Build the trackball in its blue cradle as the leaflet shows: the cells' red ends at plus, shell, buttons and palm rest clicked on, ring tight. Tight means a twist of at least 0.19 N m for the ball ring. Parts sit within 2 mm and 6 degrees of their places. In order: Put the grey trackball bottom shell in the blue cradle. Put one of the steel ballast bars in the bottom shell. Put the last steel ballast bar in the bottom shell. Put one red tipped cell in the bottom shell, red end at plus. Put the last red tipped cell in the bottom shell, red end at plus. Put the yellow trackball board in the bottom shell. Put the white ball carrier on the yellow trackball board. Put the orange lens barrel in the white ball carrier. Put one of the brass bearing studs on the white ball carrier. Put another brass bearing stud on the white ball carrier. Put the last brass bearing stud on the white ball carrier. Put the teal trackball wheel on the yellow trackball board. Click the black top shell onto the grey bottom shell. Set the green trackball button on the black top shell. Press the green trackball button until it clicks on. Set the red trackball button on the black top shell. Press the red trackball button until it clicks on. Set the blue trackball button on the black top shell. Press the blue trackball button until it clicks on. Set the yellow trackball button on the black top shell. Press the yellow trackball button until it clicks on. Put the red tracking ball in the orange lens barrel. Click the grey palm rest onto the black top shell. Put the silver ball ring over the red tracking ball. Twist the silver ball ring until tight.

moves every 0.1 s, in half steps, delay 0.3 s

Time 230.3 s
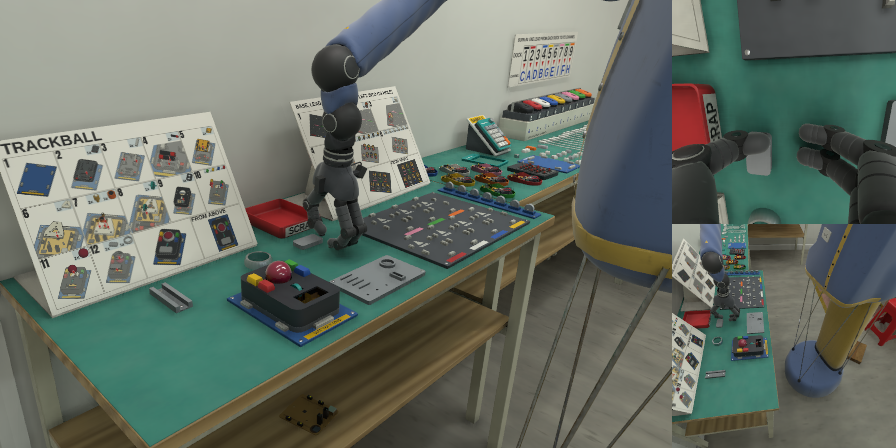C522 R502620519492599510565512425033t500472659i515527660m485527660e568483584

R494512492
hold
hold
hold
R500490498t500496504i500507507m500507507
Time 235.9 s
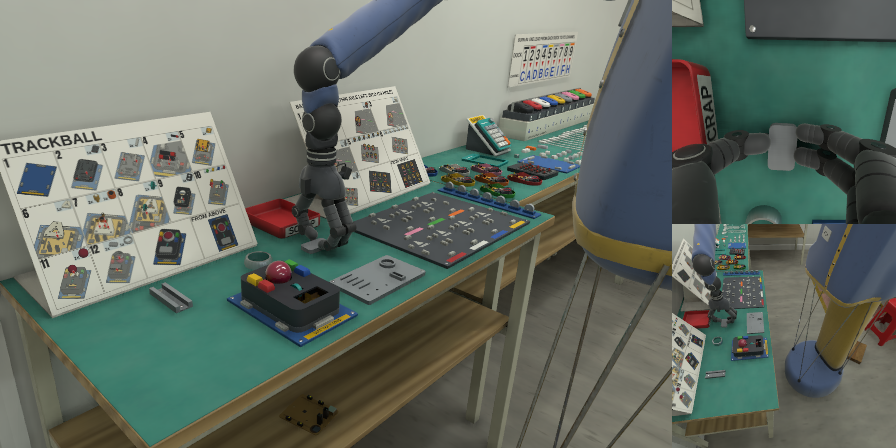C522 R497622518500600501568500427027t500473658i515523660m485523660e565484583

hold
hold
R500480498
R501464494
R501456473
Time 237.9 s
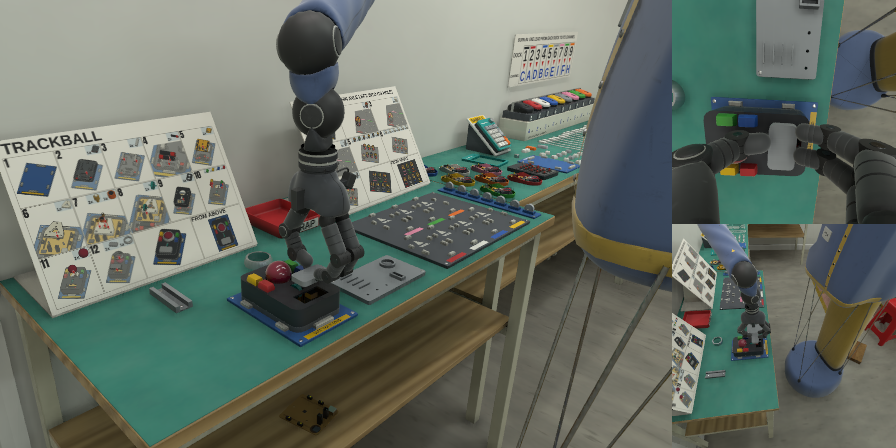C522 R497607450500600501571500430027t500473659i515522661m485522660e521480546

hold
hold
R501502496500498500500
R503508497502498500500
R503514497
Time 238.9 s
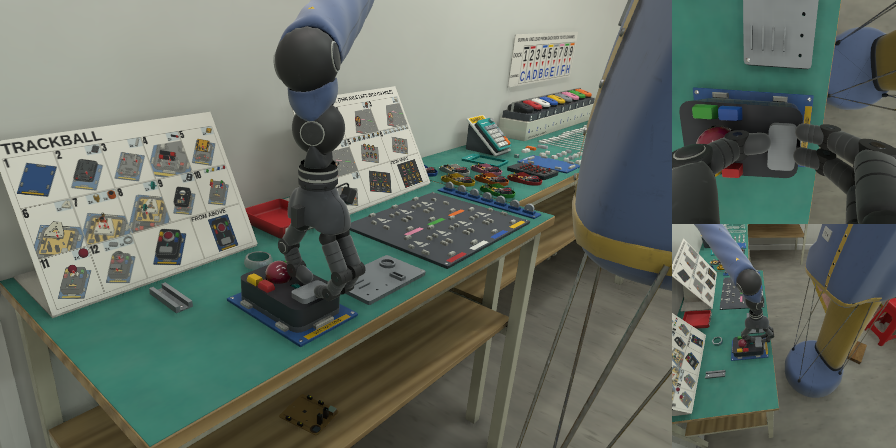C522 R498611448500600501572501430027t500473659i515522661m485523660e519484543

R500512498
hold
hold
hold
hold
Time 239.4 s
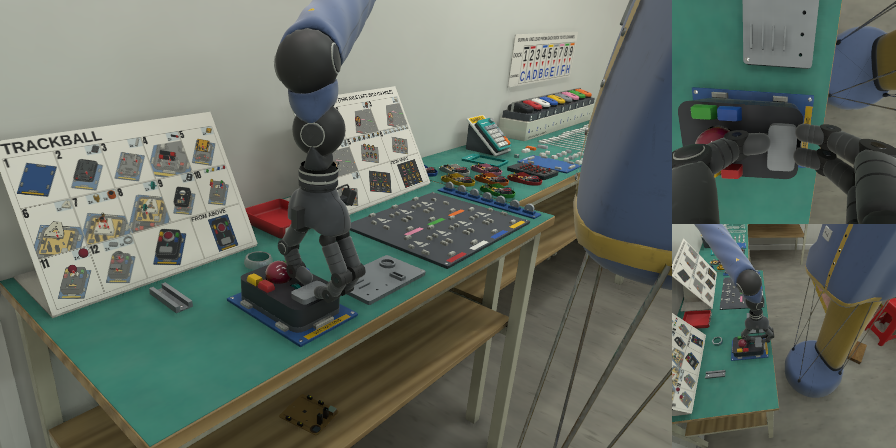C522 R498611448500600501572501430027t500473658i515522660m485523659e519485544

hold
hold
hold
hold
hold
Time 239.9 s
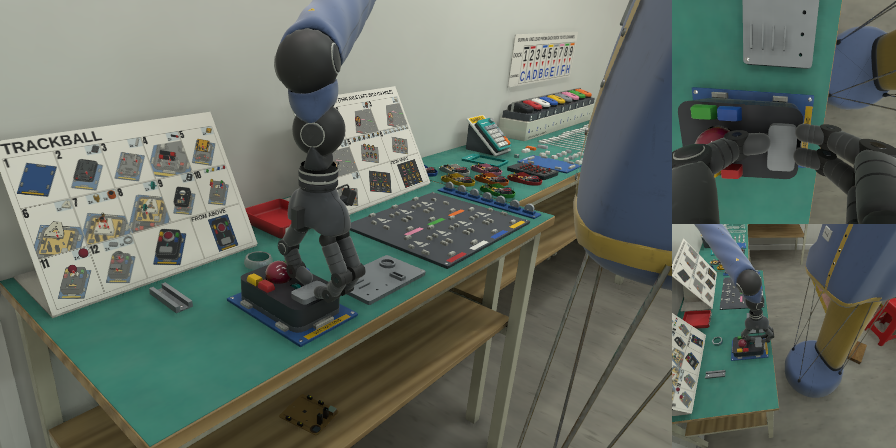C522 R498611448500600501572501430027t500473658i515522660m485523659e519485544

hold
hold
hold
hold
hold
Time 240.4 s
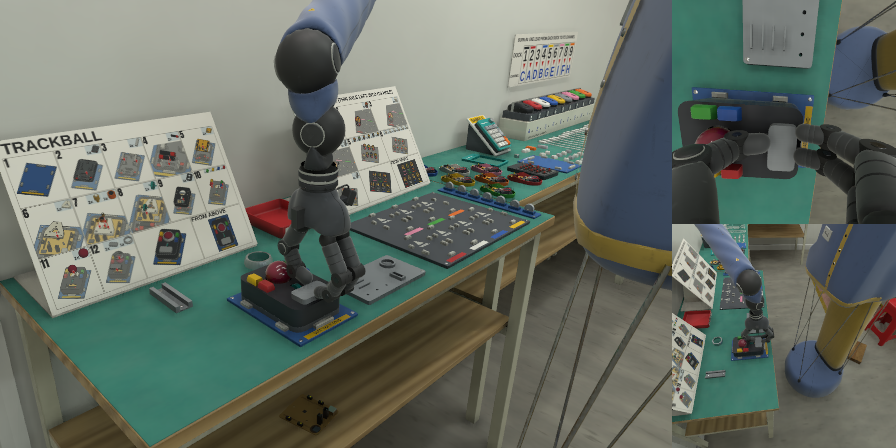C522 R498611448500600501572501430027t500473658i515522660m485523659e519485544

hold
hold
hold
hold
hold
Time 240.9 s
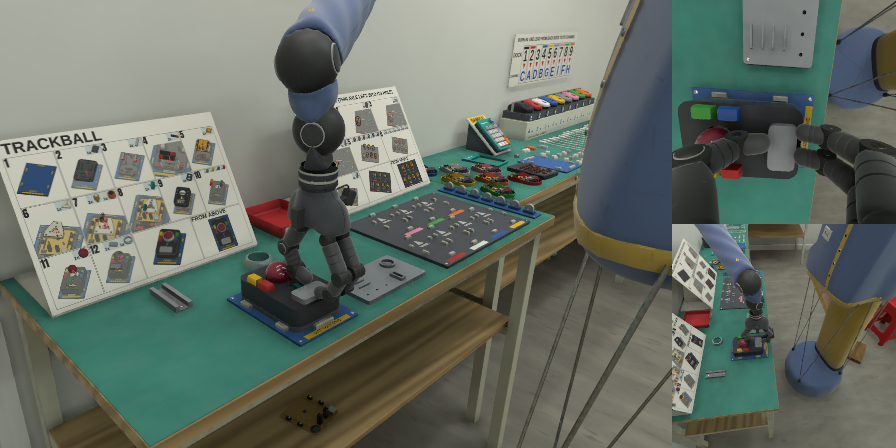C522 R498611448500600501572501430027t500473658i515522660m485523659e519485544

hold
hold
hold
hold
hold
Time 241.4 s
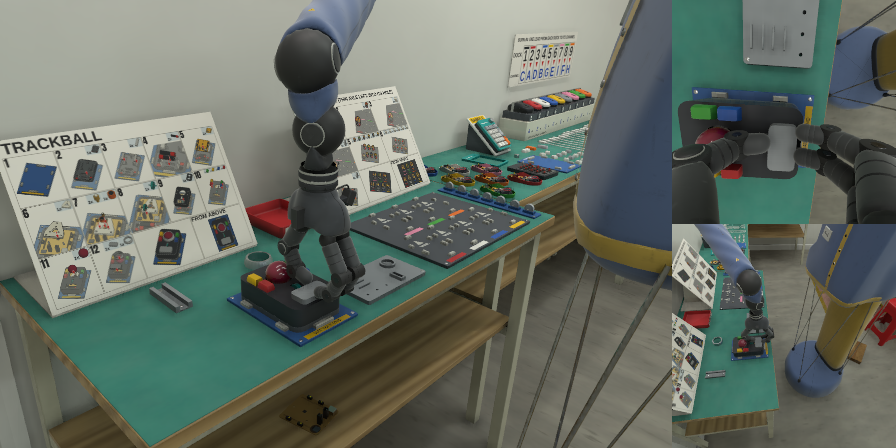C522 R498611448500600501572501430027t500473658i515522660m485523659e519485544

hold
R500508498t500506498i500495498m500495499
R500502498t500502500i500498500m500499500
R500498498t500499500i500501500m500501500
R500496498t500497500i500502500m500502500
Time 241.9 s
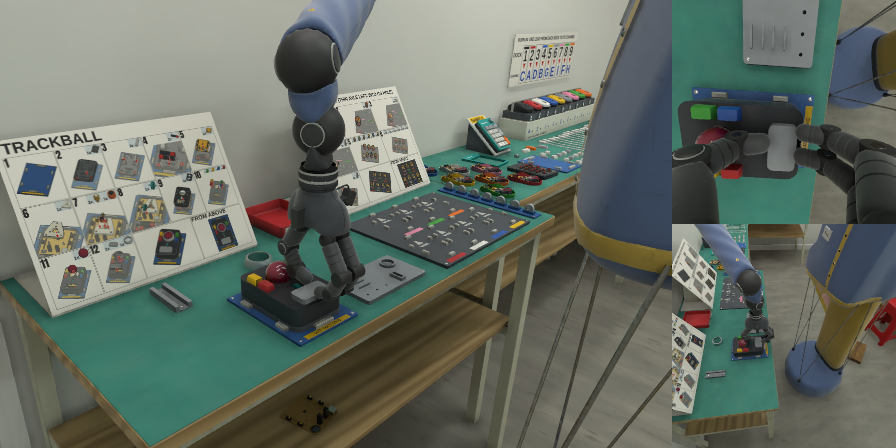C522 R498611448500600501572501430027t500473658i515522660m485523659e519485544

R500494498i500503500m500503500
R501492496t500499500i500503500
R503478497i500503500m500502500
R500462502t500498500i500504500m500504501
R486462521500496500500t500492503i500511504m500511505
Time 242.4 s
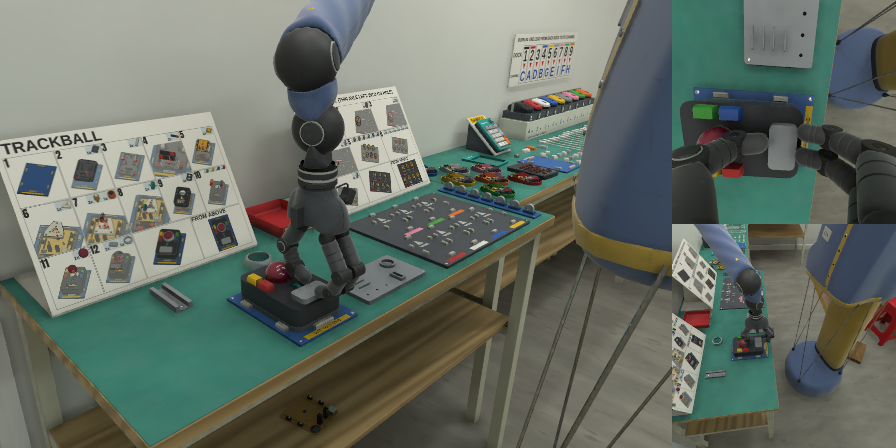C522 R498611448500600501572501430032t500470659i515525660m485525659e519484544

R472472544500492498500t500491504
R455484571500488500500t500494503m500507503
R442496590500484500500e546482553
R437506600500482500500e545488549
R437514600500482500500e539494541
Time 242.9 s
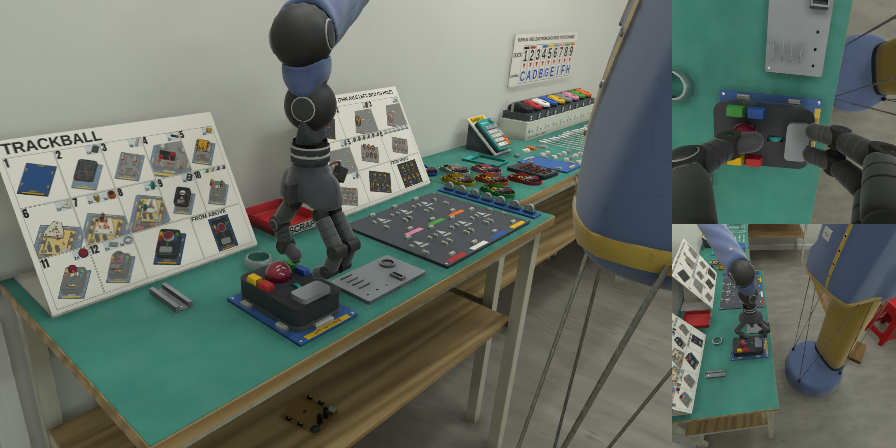C522 R493603455500600501575501433050t500463662i515535664m485535664e523478548

R435522599500482502500
R438528596501484502500
R449538586501486502500
R455540569501488502500
R472538544501492502500
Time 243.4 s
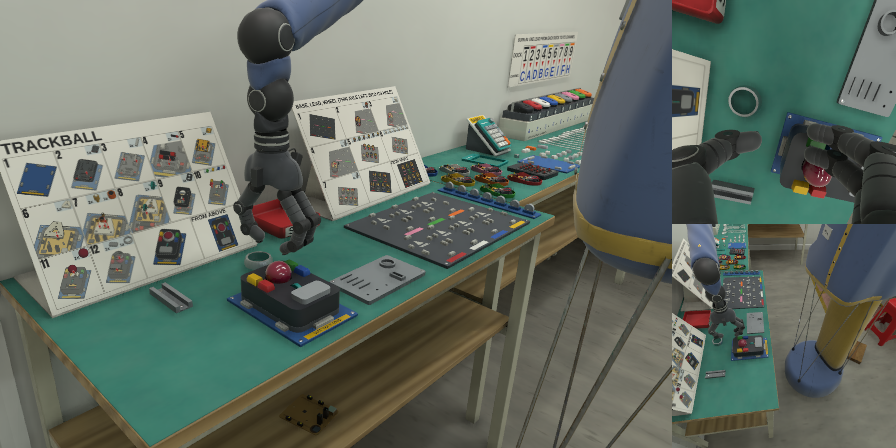C522 R474608485501600500586500448052t500462662i515537664m485536664e535476561

R487532519501496502500
R497518503
hold
hold
R501502496
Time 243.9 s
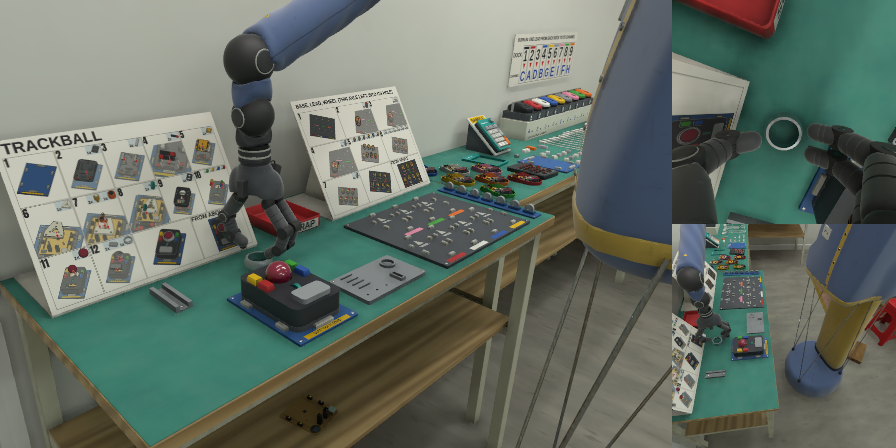C522 R467617497500600500589500454052t500462662i515537664m485536664e537481563

R501510496
R500520498
R500524498
R501514496
R503504497
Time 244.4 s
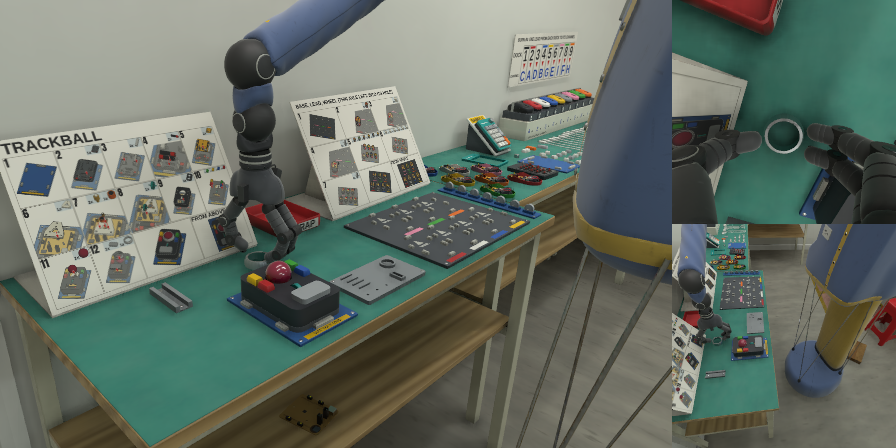C522 R467619497500600501589501454052t500462662i515537664m485536664e537482562

R502498499
Rt500505496i500496496m500497496
Rt500506496m500496496
Ri500496497m500496497
Rt500501499i500497499m500497499
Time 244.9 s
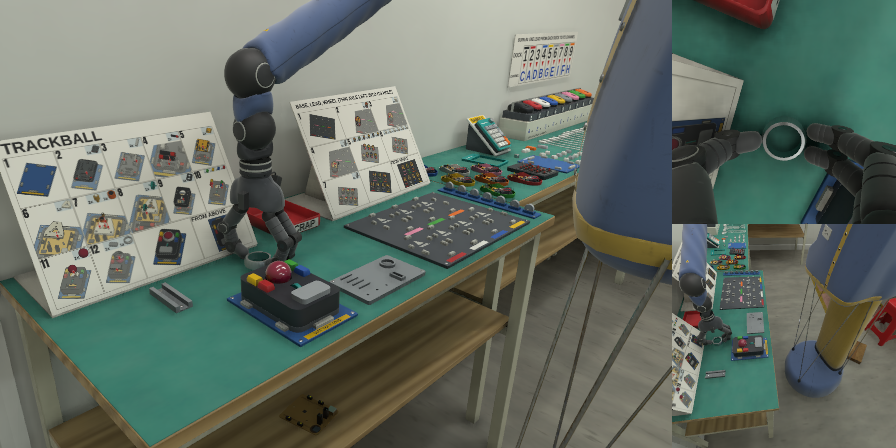C522 R467622497500600501589501454050t500463661i515536663m485536663e536485562

Rt500497502i500498499m500500499
Rt500502501i500495498m500497499
Rt500507499i500493497m500495498
Rt500508498m500494498
Rt500509496i500491497m500493497
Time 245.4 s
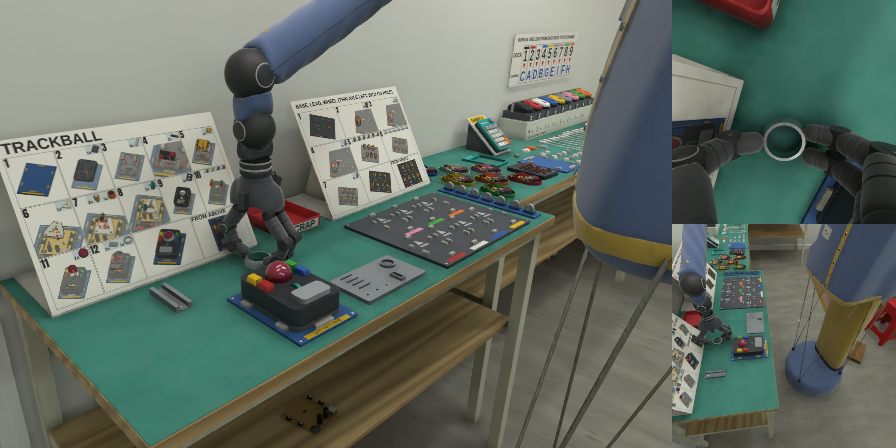C522 R467622497500600501589501454045t500464660i515532660m485533660e536485562

Rt500509495
Ri500491498
Rm500493498
hold
R500496498
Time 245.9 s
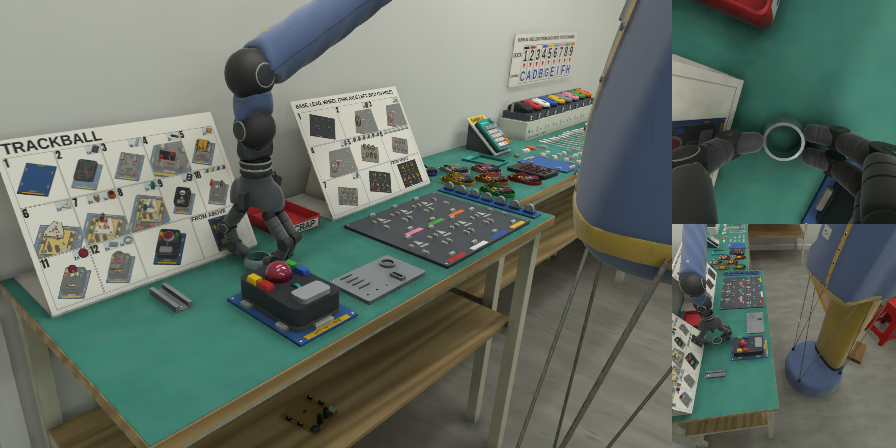C522 R467622497500600501589501454045t500465660i515532660m485532660e536485562

R500488498
R501478496
R505466487
R508456475
R515444456500504500500
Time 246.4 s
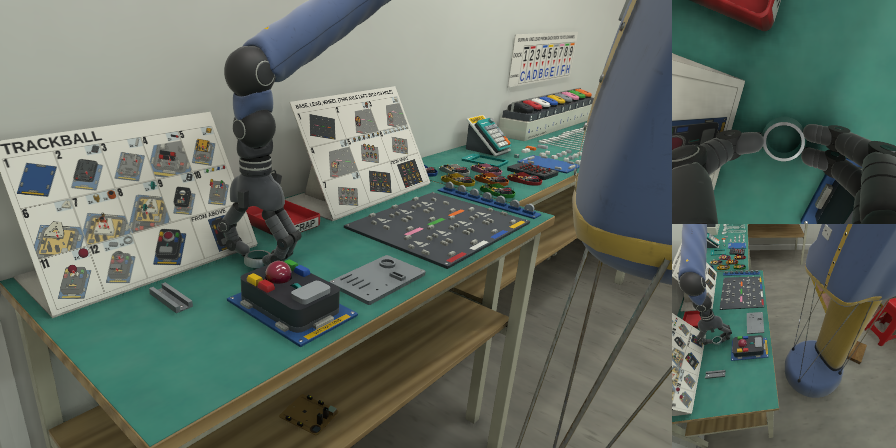C522 R467620497500600501589501454045t500465660i515532661m485532660e537484562

R525436436500506498500
R531436421500506498500
R532440415500504498500
R534452408500506498500
R534468408500506498500e466488464
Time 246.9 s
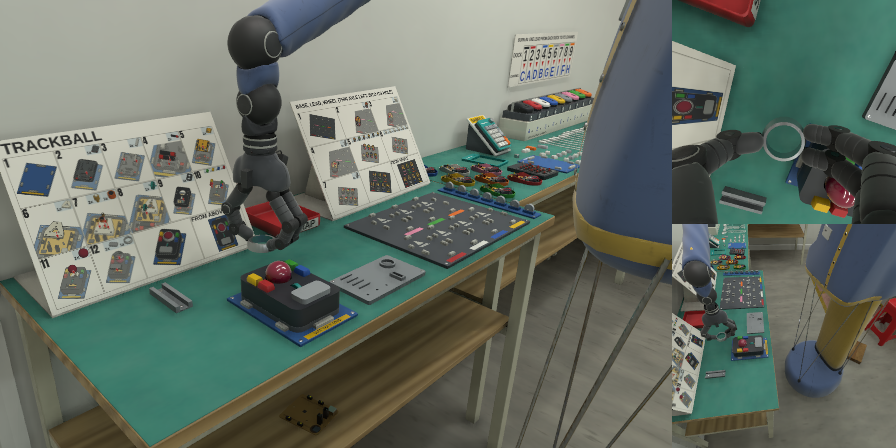C522 R472606483499600501587501451045t500465660i515532661m485532660e534477560

R529496421500504498500e466502464
R524518440500504498500
R513528464
R506530485
R501516494
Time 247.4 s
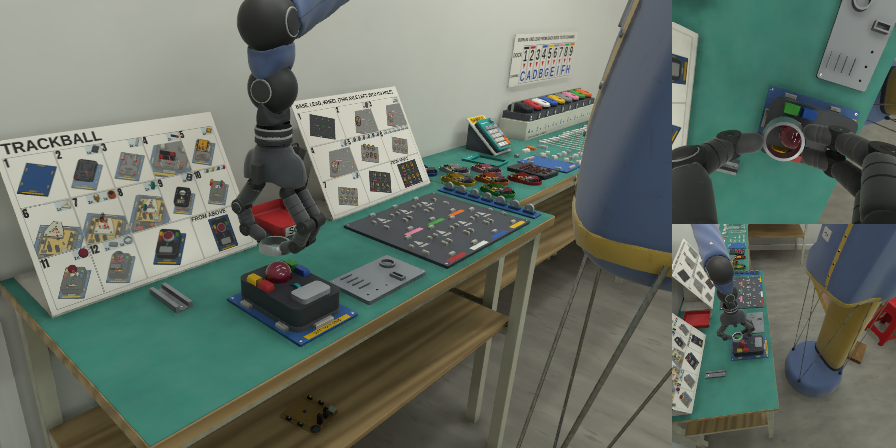C522 R480600463500600501585501447045t500465660i515532661m485532660e527474552

hold
hold
hold
R500502498502500499500
R500508498504500499500
R500512498
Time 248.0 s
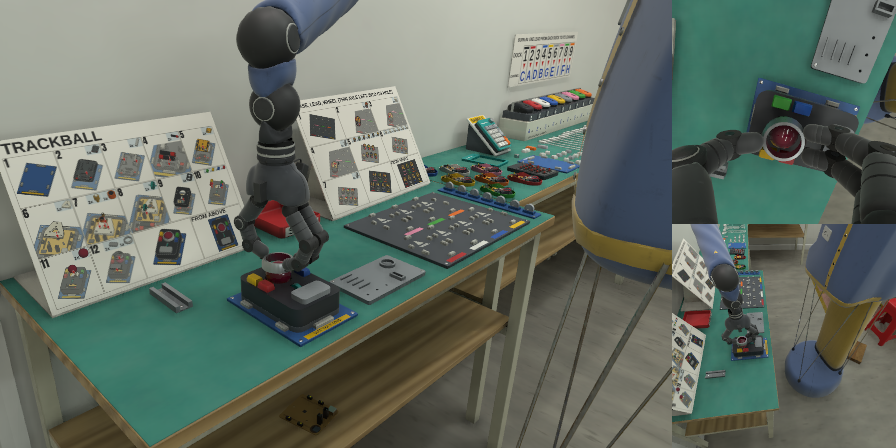C522 R481605460500600501585500447045t500465660i515532661m485532660e524479549

R500514498
R502514499
R503514497
R501508496
hold
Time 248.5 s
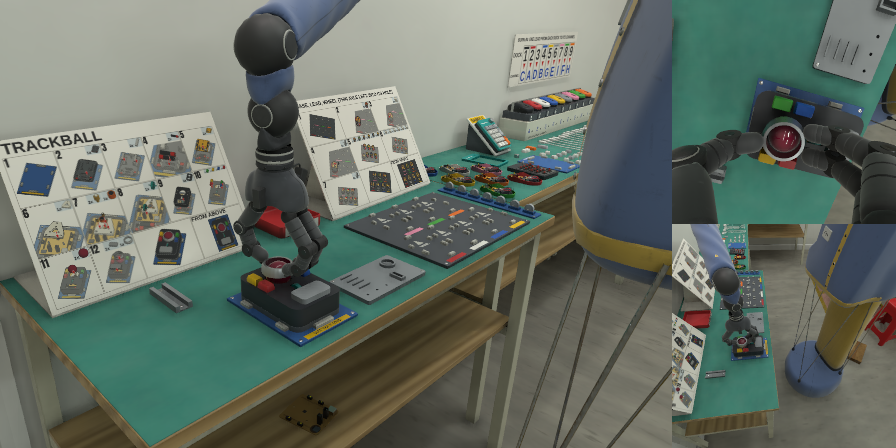C522 R481608460501600503585501447045t500465660i515532661m485532660e522481547

hold
R500498498
hold
hold
hold
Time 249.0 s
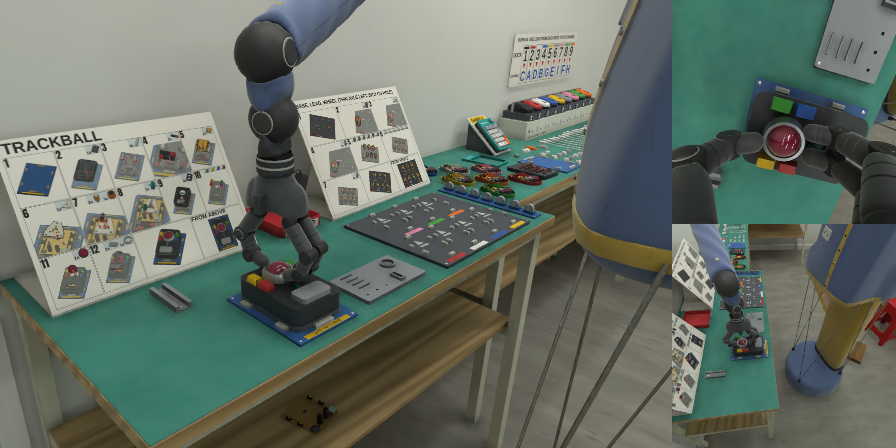C522 R481610460501600503585501447045t500465660i515532661m485532660e522482547

R500498498502512500500
R500498498502524500500
R500498498500532500500
R500498498500538500500e503506505
R500498498500540500500
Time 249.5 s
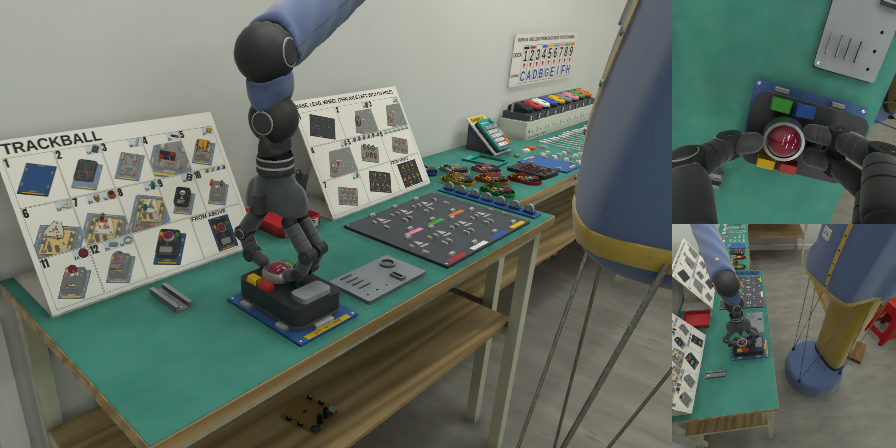C522 R481610460501600503583501444045t500465660i515532661m485532660e522482547

R501498496500538500500
R501500496500532500500
R500498498500524500500
R500498498502512500500
Re489458487
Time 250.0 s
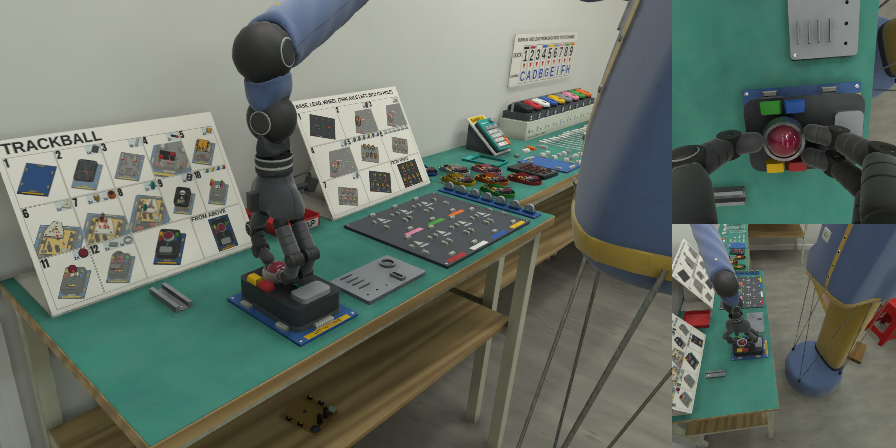C522 R481610460502600502559501419045t500464660i515531661m485532660e523484548

R500498498500500500500
hold
R500498498
hold
hold
